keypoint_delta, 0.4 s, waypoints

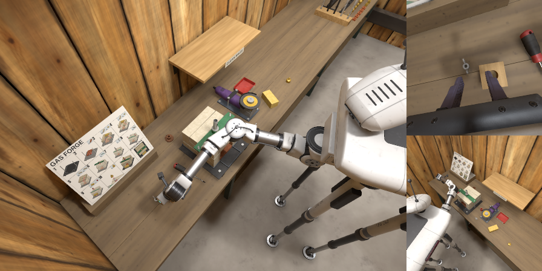R -206 1131 381, -36 89 27, 65 4 76, 44. Base. Camera 1252, -1 85 53, 100 1 0

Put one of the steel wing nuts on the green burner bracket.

R472552486495497500485492507
